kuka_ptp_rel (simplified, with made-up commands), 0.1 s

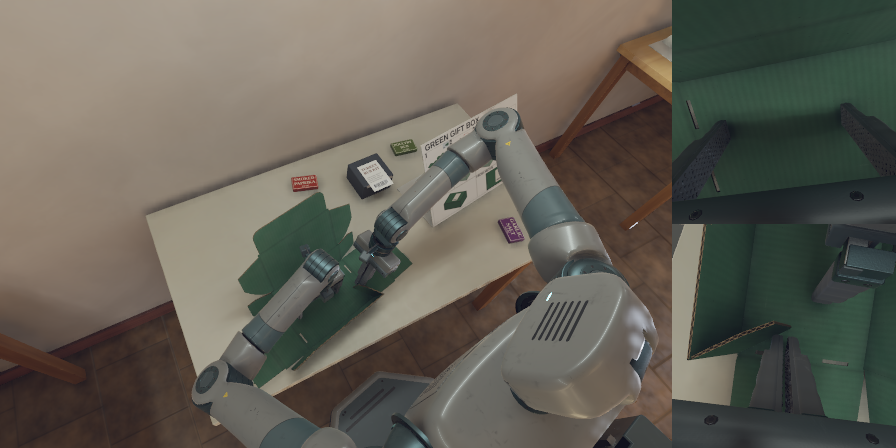R joints 85 37 -122 121 67 -46 -1, 455 -110 41, -1 29 -96, 100 2 0, 4. L joints 49 19 -75 107 50 -99 78, 493 23 15, 5 0 -100, -2 -100 0, 122. Torso joints 768. Base. Camera 159 279 1149, 38 -35 -85, -62 -78 4

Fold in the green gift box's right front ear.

R: PTP_REL {A1 -0.65, A2 -0.60, A3 0.26, A4 0.39, A5 -1.07, A6 -0.56, A7 1.35}
R: GRIP(0.0)
